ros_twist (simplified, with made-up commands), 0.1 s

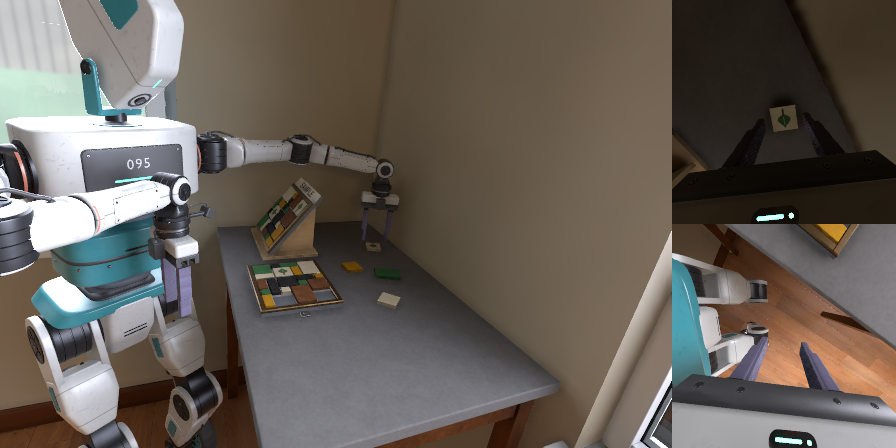R 260 1 74, 0 0 -100, 99 -13 0, 60. L 327 742 43, 0 0 -100, 82 58 0, 70. Base. Camera 918 -369 548, -53 77 -35, 80 60 9

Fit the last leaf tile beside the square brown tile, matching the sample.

right_twist: {linear: {x: 0.000, y: 0.000, z: 0.000}, angular: {x: 0.00, y: 0.00, z: 0.00}}
right_gripper: {position: 0.060}
left_twist: {linear: {x: 0.001, y: -0.009, z: -0.071}, angular: {x: 0.00, y: 0.00, z: 0.00}}
left_gripper: {position: 0.070}
cmd_vel: {linear: {x: 0.000, y: 0.000}, angular: {z: 0.00}}
